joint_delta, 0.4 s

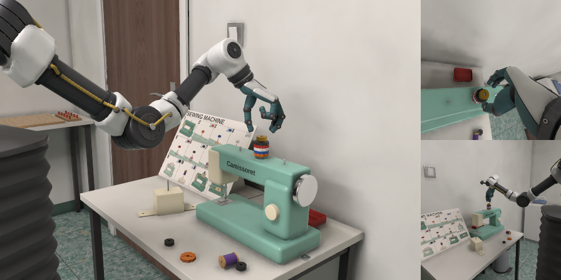R joints 44 19 77 -12 -94 41, 579 -451 323, 0 0 -100, 58 -81 0, 45, tips 15 17 124, 24 76 125, 6 77 126, -10 40 66, -21 39 60. Torso joints 400. Base. Camera -429 -879 559, 84 49 -24, 51 -86 1

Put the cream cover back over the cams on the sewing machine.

R499498518501485493514t500488500i500512500m500512499r500501499l500500500 B500500500
